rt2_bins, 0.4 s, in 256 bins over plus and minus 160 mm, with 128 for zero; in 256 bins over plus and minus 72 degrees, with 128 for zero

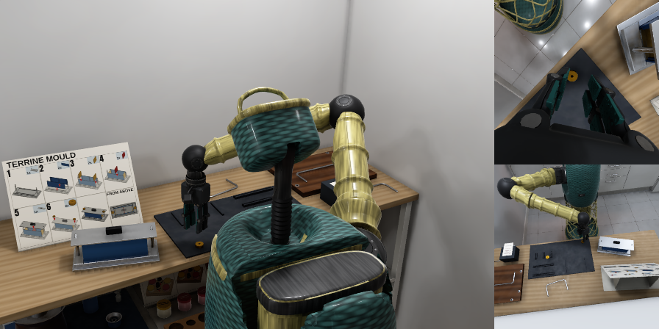R 632 -3 100, -1 4 -100, 83 56 1, 36. Base. Camera -885 509 1073, 82 -38 -43, -41 -91 1

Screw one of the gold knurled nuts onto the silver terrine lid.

0 127 122 111 126 127 130 173 128 128 128
